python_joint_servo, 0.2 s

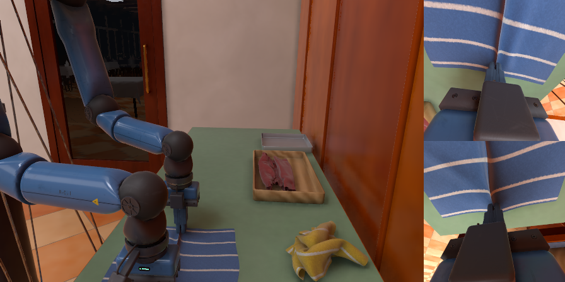R joints 12 6 86 0 -92 -104, 464 -296 27, 0 0 -100, 100 3 0, 3. L joints -32 14 74 0 -88 -56, 451 -18 18, 0 0 -100, -100 -4 0, 2. Torso joints 729. Base. Camera 626 -710 468, -13 95 -29, 99 13 -1
right.servo_j([0.207, 0.100, 1.507, 0.003, -1.606, -1.810])
right.gripper.move(0.003)
left.servo_j([-0.561, 0.238, 1.297, 0.000, -1.530, -0.974])
left.gripper.move(0.002)
torso.move(0.729)
base.move(0.000, 0.000, 0.000)

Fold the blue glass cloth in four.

right.servo_j([0.206, 0.089, 1.586, 0.002, -1.662, -1.810])
right.gripper.move(0.005)
left.servo_j([-0.563, 0.225, 1.390, -0.007, -1.605, -0.972])
left.gripper.move(0.000)
